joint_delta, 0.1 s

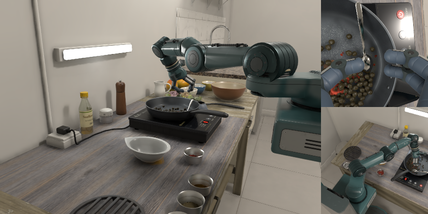R joints -25 54 85 9 -32 91 152, 521 -269 165, -33 -43 -84, -94 9 32, 20, tips 0 -18 108, 10 17 109, -10 17 109. Torso joints 731. Camera 158 744 426, 42 -86 -30, -90 -44 1

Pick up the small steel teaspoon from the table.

R497503490576489440552499t500500501i500499500m500500500 T498
